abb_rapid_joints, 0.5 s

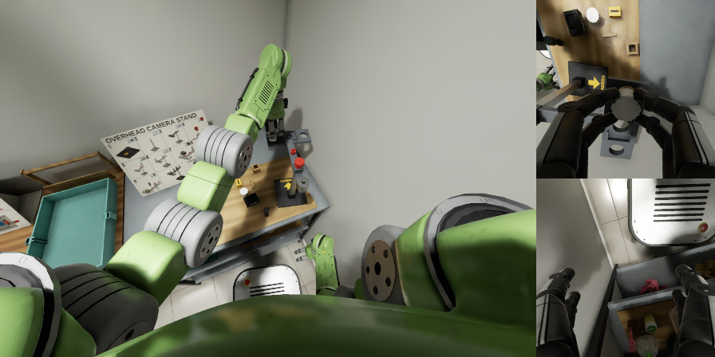R joints 21 -22 -2 83 161 69 50, 216 -250 647, 0 0 -100, 0 100 0, 126, tips 18 -74 147, 18 74 147, -18 74 147, -18 -74 147. L joints -28 59 31 14 133 130 -10, 625 -97 1145, 0 0 -100, 99 15 0, 17, tips 19 17 146, 18 -16 145, -18 -17 146, -18 19 146. Torso joints 826. Base. Head -7 59. Camera 101 -10 1657, 51 -7 -86, -13 -99 0
T_ROB_R: MoveAbsJ [20.9,-22.0,-1.8,82.7,161.0,69.2,50.1], vmax, fine, tool0;
T_ROB_R: g_MoveTo 126.1;
T_ROB_R: Set_thumb [18.4,-73.9,146.7];
T_ROB_R: Set_index [18.4,73.7,146.7];
T_ROB_R: Set_middle [-18.4,73.7,146.7];
T_ROB_R: Set_ring [-18.4,-73.7,146.7];
T_ROB_L: MoveAbsJ [-28.3,58.6,31.4,13.6,133.1,130.1,-10.3], vmax, fine, tool0;
T_ROB_L: g_MoveTo 16.6;
T_ROB_L: Set_thumb [18.7,16.8,145.9];
T_ROB_L: Set_index [18.4,-15.8,145.3];
T_ROB_L: Set_middle [-18.4,-17.2,145.6];
T_ROB_L: Set_ring [-18.4,18.7,145.8];
Set_torso [826.0];
Set_base [0.0,0.0,0.0];
Set_head [-7.3,58.7];

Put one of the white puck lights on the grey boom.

T_ROB_R: Set_thumb [18.4,-73.8,146.7];
T_ROB_R: Set_index [18.4,73.6,146.7];
T_ROB_R: Set_middle [-18.4,73.6,146.7];
T_ROB_R: Set_ring [-18.4,-73.6,146.7];
T_ROB_L: MoveAbsJ [-28.3,58.1,29.9,14.6,134.0,128.7,-9.4], vmax, fine, tool0;
T_ROB_L: g_MoveTo 1.6;
T_ROB_L: Set_thumb [17.9,9.0,143.2];
T_ROB_L: Set_index [18.4,-4.7,141.1];
T_ROB_L: Set_middle [-18.4,-3.1,140.4];
T_ROB_L: Set_ring [-18.4,3.1,140.4];
Set_base [0.1,-0.1,0.0];
